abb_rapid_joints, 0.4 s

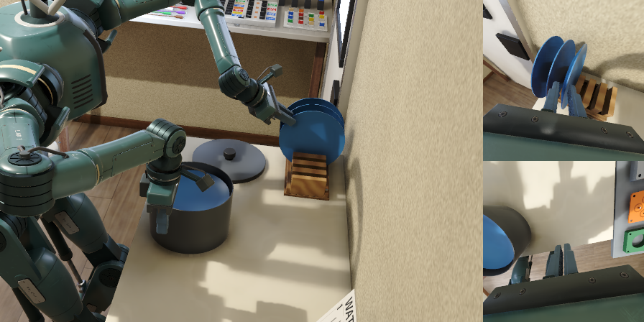R joints 117 68 -119 129 -84 81 -122, 344 -270 183, -1 0 -100, 0 -100 0, 5. L joints 105 37 -128 105 -143 71 -81, 589 254 162, 72 34 -60, 28 -94 -20, 18. Torso joints 411. Base. Camera 518 -1336 1081, -2 83 -56, 99 8 8
T_ROB_R: MoveAbsJ [117.1,68.3,-119.1,129.2,-84.5,81.4,-122.3], vmax, fine, tool0;
T_ROB_R: g_MoveTo 4.9;
T_ROB_L: MoveAbsJ [104.6,37.1,-127.9,104.8,-142.7,70.6,-80.5], vmax, fine, tool0;
T_ROB_L: g_MoveTo 18.0;
Set_torso [410.5];
Set_base [0.0,0.0,0.0];

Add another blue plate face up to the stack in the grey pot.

T_ROB_R: MoveAbsJ [117.0,68.1,-119.1,129.1,-84.4,81.4,-122.2], vmax, fine, tool0;
T_ROB_R: g_MoveTo 7.4;
T_ROB_L: MoveAbsJ [103.6,37.0,-128.0,102.6,-143.2,68.7,-80.9], vmax, fine, tool0;
T_ROB_L: g_MoveTo 0.0;
Set_base [-0.1,0.1,0.0];
